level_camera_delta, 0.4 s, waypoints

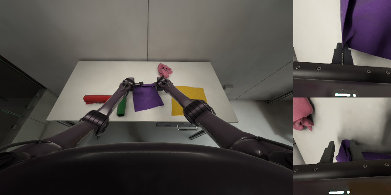R 109 736 593, 0 82 58, 0 58 -82, 34. L -126 729 580, 0 82 58, 0 58 -82, 2. Base. Head 0 58. Camera 1642, 0 85 53, 100 0 0

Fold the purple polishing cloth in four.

R514497518498500500499 L500501501500500500498 B500500500 E500500
